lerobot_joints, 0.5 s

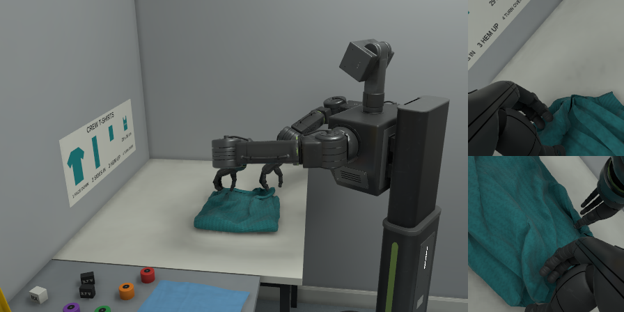R joints 86 23 -101 114 59 -63 54, 421 36 60, -13 -13 -98, 70 70 -18, 36, tips 13 15 105, 18 64 105, 3 63 105, -10 64 102, -23 66 92. L joints 86 36 -105 103 42 -78 101, 567 148 50, 4 2 -100, -93 -37 -4, 30, tips 13 -18 104, 17 -61 105, 3 -61 105, -10 -61 102, -23 -63 92. Torso joints 653. Base. Camera -593 1302 775, 65 -68 -34, -73 -69 -3
{"right_j1.pos": 86.0, "right_j2.pos": 23.3, "right_j3.pos": -101.1, "right_j4.pos": 114.1, "right_j5.pos": 59.5, "right_j6.pos": -62.8, "right_j7.pos": 54.1, "right_grip.pos": 45, "right_thumb_x.pos": 12.6, "right_thumb_y.pos": 15.0, "right_thumb_z.pos": 104.6, "right_index_x.pos": 17.5, "right_index_y.pos": 63.6, "right_index_z.pos": 105.4, "right_middle_x.pos": 3.3, "right_middle_y.pos": 63.4, "right_middle_z.pos": 104.9, "right_ring_x.pos": -10.4, "right_ring_y.pos": 64.2, "right_ring_z.pos": 102.0, "right_little_x.pos": -23.0, "right_little_y.pos": 65.6, "right_little_z.pos": 91.8, "left_j1.pos": 86.3, "left_j2.pos": 36.3, "left_j3.pos": -105.3, "left_j4.pos": 103.2, "left_j5.pos": 42.3, "left_j6.pos": -77.6, "left_j7.pos": 100.8, "left_grip.pos": 37, "left_thumb_x.pos": 12.6, "left_thumb_y.pos": -18.4, "left_thumb_z.pos": 104.4, "left_index_x.pos": 17.5, "left_index_y.pos": -60.8, "left_index_z.pos": 105.3, "left_middle_x.pos": 3.1, "left_middle_y.pos": -60.9, "left_middle_z.pos": 104.9, "left_ring_x.pos": -10.3, "left_ring_y.pos": -61.3, "left_ring_z.pos": 101.8, "left_little_x.pos": -23.1, "left_little_y.pos": -62.6, "left_little_z.pos": 91.6, "t1.pos": 653.4, "forward.pos": 0.0, "left.pos": 0.0, "turn_left.pos": 0.0}

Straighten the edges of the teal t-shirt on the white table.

{"right_j1.pos": 83.2, "right_j2.pos": 22.3, "right_j3.pos": -102.9, "right_j4.pos": 112.2, "right_j5.pos": 55.8, "right_j6.pos": -61.1, "right_j7.pos": 54.8, "right_grip.pos": 45, "right_thumb_x.pos": 12.6, "right_thumb_y.pos": 14.8, "right_thumb_z.pos": 104.2, "right_index_x.pos": 17.5, "right_index_y.pos": 64.0, "right_index_z.pos": 104.9, "right_middle_x.pos": 3.3, "right_middle_y.pos": 63.5, "right_middle_z.pos": 104.9, "right_ring_x.pos": -10.4, "right_ring_y.pos": 64.0, "right_ring_z.pos": 102.0, "right_little_x.pos": -23.0, "right_little_y.pos": 65.5, "right_little_z.pos": 91.8, "left_j1.pos": 88.1, "left_j2.pos": 34.2, "left_j3.pos": -111.4, "left_j4.pos": 101.4, "left_j5.pos": 42.2, "left_j6.pos": -73.8, "left_j7.pos": 104.6, "left_grip.pos": 37, "left_thumb_x.pos": 12.6, "left_thumb_y.pos": -18.1, "left_thumb_z.pos": 104.4, "left_index_x.pos": 17.4, "left_index_y.pos": -60.7, "left_index_z.pos": 104.6, "left_middle_x.pos": 3.1, "left_middle_y.pos": -61.4, "left_middle_z.pos": 105.4, "left_ring_x.pos": -10.4, "left_ring_y.pos": -61.2, "left_ring_z.pos": 101.8, "left_little_x.pos": -23.1, "left_little_y.pos": -62.6, "left_little_z.pos": 91.3, "t1.pos": 653.0, "forward.pos": 0.0, "left.pos": 0.0, "turn_left.pos": 0.0}
